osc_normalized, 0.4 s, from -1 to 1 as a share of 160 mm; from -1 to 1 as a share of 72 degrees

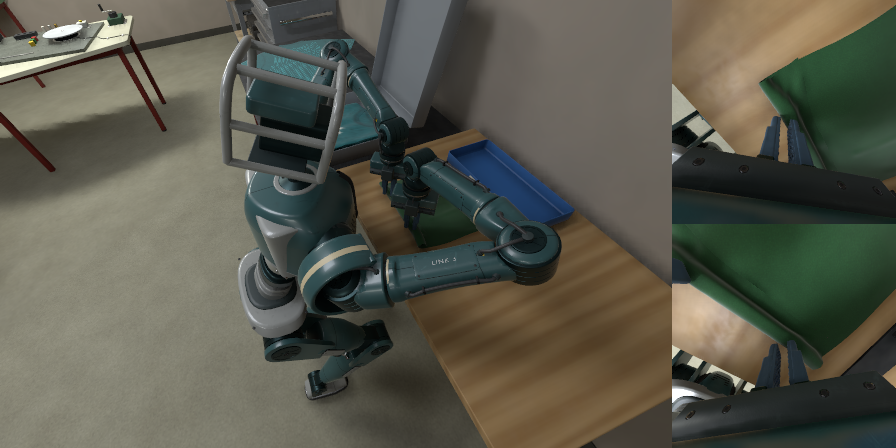R 305 -52 36, 0 -2 -100, 75 -67 1, 11. L 310 92 36, -1 0 -100, 73 -68 -1, 12. Base. Camera -44 -518 710, 18 62 -76, 93 -36 -7

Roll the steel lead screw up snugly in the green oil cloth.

[0.202, -0.009, -0.005, 0.000, 0.000, 0.000, 0.79, 0.207, -0.009, 0.002, 0.000, 0.000, 0.000, 0.78, 0.000, 0.000, 0.000]
